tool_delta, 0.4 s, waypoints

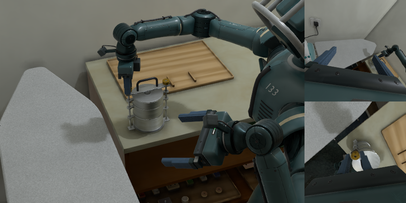R -106 1014 1422, 0 100 0, 7 0 100, 30. L 37 749 849, -81 40 43, 34 -28 90, 110. Base. Camera 1199, -1 60 80, 100 2 0

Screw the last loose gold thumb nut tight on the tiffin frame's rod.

R500500500500500484470 L500500500 B500500500
